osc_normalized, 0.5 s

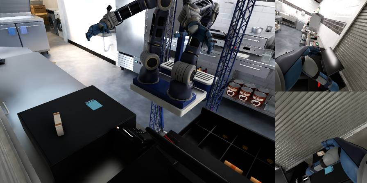R 581 -155 422, 42 90 -14, 89 -44 -15, 81, tips 13 -10 103, 18 89 104, 3 90 105, -11 90 102. L 514 310 476, 94 10 -31, 14 -99 9, 81, tips 13 25 95, 18 -100 98, 3 -102 98, -11 -101 96. Camera 1062 593 634, -61 -59 -53, -71 70 4

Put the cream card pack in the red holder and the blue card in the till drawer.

[0.000, 0.000, 0.000, 0.000, 0.000, 0.000, -1.00, 0.000, 0.000, 0.000, 0.000, 0.000, 0.000, 0.000, 0.000, 0.000, 0.000, 0.000, 0.000, 0.516, -0.391, -0.332, 0.019, 0.373, -0.359, -1.00, 0.000, -0.039, 0.025, -0.001, 0.010, 0.008, 0.000, 0.018, 0.011, 0.000, 0.000, 0.000]
